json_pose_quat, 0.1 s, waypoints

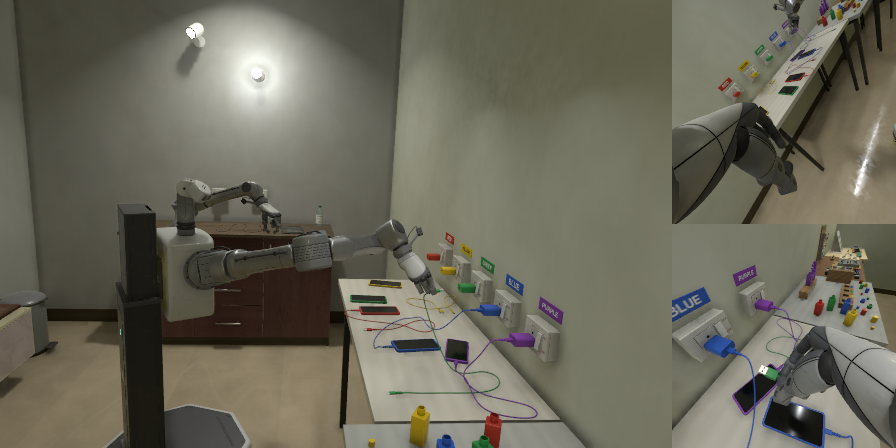R 695 -599 197, 53 -6 -84, -33 -94 -14, 0, tips 19 45 123, 19 60 123, 7 49 67, -12 47 60. L 541 370 204, 4 -7 -100, -50 86 -8, 12, tips 16 -31 123, 18 -70 124, 7 -47 80, -11 -43 71. Base. Camera -311 -1645 690, 51 84 -19, 86 -51 4
{"right": {"position": [0.695, -0.599, 0.197], "rotation": [0.020, -0.944, 0.179, -0.278], "gripper": 0.000, "thumb": [0.019, 0.045, 0.123], "index": [0.019, 0.060, 0.123], "middle": [0.007, 0.049, 0.067], "ring": [-0.012, 0.047, 0.060]}, "left": {"position": [0.541, 0.370, 0.204], "rotation": [0.011, -0.257, 0.966, -0.040], "gripper": 0.012, "thumb": [0.016, -0.031, 0.123], "index": [0.018, -0.070, 0.124], "middle": [0.007, -0.047, 0.080], "ring": [-0.011, -0.043, 0.071]}, "base": [0.000, 0.000, 0.000]}

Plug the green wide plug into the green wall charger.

{"right": {"position": [0.695, -0.598, 0.198], "rotation": [0.020, -0.944, 0.177, -0.279], "thumb": [0.023, 0.078, 0.101], "index": [0.027, 0.029, 0.098], "ring": [-0.011, 0.046, 0.062]}, "left": {"rotation": [0.010, -0.264, 0.964, -0.041], "middle": [0.006, -0.047, 0.080]}, "base": [0.064, 0.069, -0.059]}
